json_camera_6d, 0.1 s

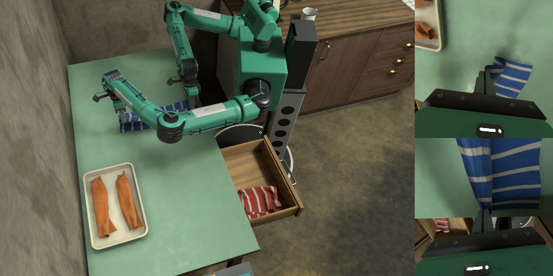R -72 -152 1655, 5 79 61, -27 -58 77, 2. L -388 -86 1591, 6 78 62, -27 -58 77, 2. Base. Camera 2139, 2 -60 -80
{"right": {"position": [-0.072, -0.152, 1.655], "rotation": [-0.962, 0.205, -0.181, -0.268, -0.581, 0.768], "gripper": 0.002}, "left": {"position": [-0.388, -0.086, 1.591], "rotation": [-0.960, 0.215, -0.178, -0.272, -0.583, 0.766], "gripper": 0.002}, "base": [0.000, 0.000, 0.000]}

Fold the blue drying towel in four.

{"right": {"position": [-0.074, -0.153, 1.673], "rotation": [-0.960, 0.207, -0.186, -0.274, -0.577, 0.769], "gripper": 0.001}, "left": {"position": [-0.391, -0.085, 1.611], "rotation": [-0.960, 0.218, -0.173, -0.270, -0.577, 0.771], "gripper": 0.000}, "base": [0.000, 0.000, 0.000]}
